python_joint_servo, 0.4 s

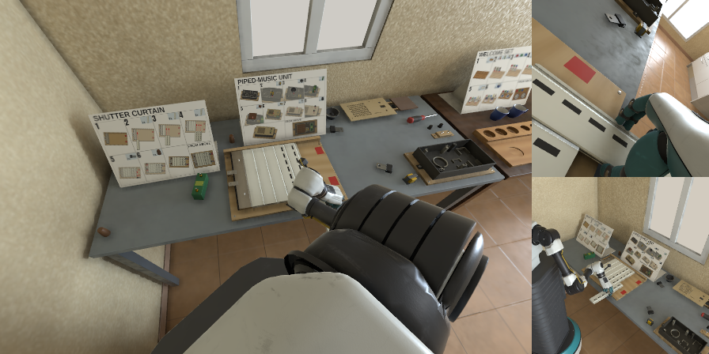R joints -21 32 100 1 -101 126, 189 -492 808, -3 2 -100, -51 -86 0, 53, tips 16 14 124, 23 82 125, 7 82 125, -10 43 56, -22 42 51. Torso joints 449. Base. Head -42 54. Camera 44 -54 1542, 44 -39 -81, -67 -74 0
arm.servo_j([-0.374, 0.551, 1.749, 0.021, -1.767, 2.192])
arm.gripper.move(0.053)
arm.move_thumb(0.016, 0.014, 0.124)
arm.move_index(0.023, 0.082, 0.125)
arm.move_middle(0.007, 0.082, 0.125)
arm.move_ring(-0.010, 0.043, 0.056)
arm.move_little(-0.022, 0.042, 0.051)
torso.move(0.449)
base.move(0.000, 0.000, 0.000)
head.move(-0.732, 0.944)

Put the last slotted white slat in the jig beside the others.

arm.servo_j([-0.278, 0.552, 1.656, 0.015, -1.751, 2.147])
arm.gripper.move(0.038)
arm.move_thumb(0.017, 0.038, 0.120)
arm.move_index(0.022, 0.070, 0.124)
arm.move_middle(0.006, 0.070, 0.123)
arm.move_ring(-0.011, 0.042, 0.056)
